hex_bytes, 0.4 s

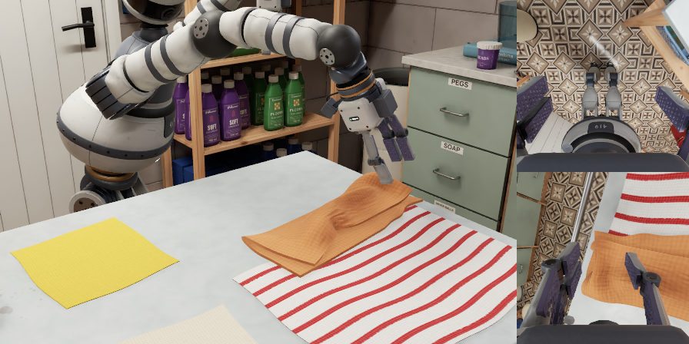R 230 373 951, 45 89 6, -55 33 -77, 56. L 26 255 1390, 0 100 0, -16 0 -99, 120. Camera 451, 0 38 93, 100 1 0

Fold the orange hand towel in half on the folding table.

8267DE78374382E7E2887800800800800800800000
